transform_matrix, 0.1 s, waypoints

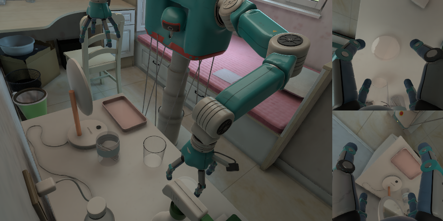R 449 9 269, 0 0 -100, 0 100 0, 126, tips 0 -73 123, 72 0 123, 0 72 123, -72 0 123. L 455 570 82, 2 -4 -100, 41 91 -3, 102, tips 0 58 123, 58 0 123, 0 -58 123, -58 0 123. Camera 772 772 574, -54 -58 -61, -78 61 12
right matrix: -1.000 0.000 -0.002 0.449 0.000 1.000 0.000 0.009 0.002 0.000 -1.000 0.269; gripper: 0.126; thumb: 0.000 -0.073 0.123; index: 0.072 0.000 0.123; middle: 0.000 0.072 0.123; ring: -0.072 0.000 0.123
left matrix: -0.913 0.407 0.020 0.455 0.406 0.913 -0.038 0.570 -0.034 -0.027 -0.999 0.082; gripper: 0.102; thumb: 0.000 0.058 0.123; index: 0.058 0.000 0.123; middle: 0.000 -0.058 0.123; ring: -0.058 0.000 0.123

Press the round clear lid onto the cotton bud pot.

right matrix: -1.000 0.000 -0.001 0.449 0.000 1.000 0.000 0.009 0.001 0.000 -1.000 0.269
left matrix: -0.914 0.404 0.022 0.456 0.404 0.914 -0.034 0.569 -0.034 -0.023 -0.999 0.083; ring: -0.058 0.000 0.124
